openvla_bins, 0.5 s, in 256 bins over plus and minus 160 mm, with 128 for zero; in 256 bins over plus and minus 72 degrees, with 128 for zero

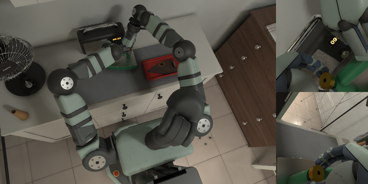R -47 -227 996, -9 32 94, -51 80 -31, 30, tips 13 18 104, 20 61 105, 5 61 105, -8 34 56. L -152 -203 977, -9 32 94, 35 90 -27, 30, tips 13 -18 104, 20 -61 105, 5 -61 105, -8 -34 55. Base. Camera 1016, 10 -32 -94

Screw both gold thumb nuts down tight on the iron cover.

128 128 128 128 128 129 70 128 131 128 128 125 128 128 125 128 128 128 128 128 128 128 128 128 129 64 127 125 128 128 133 128 128 131 128 128 128 128 128 128 128
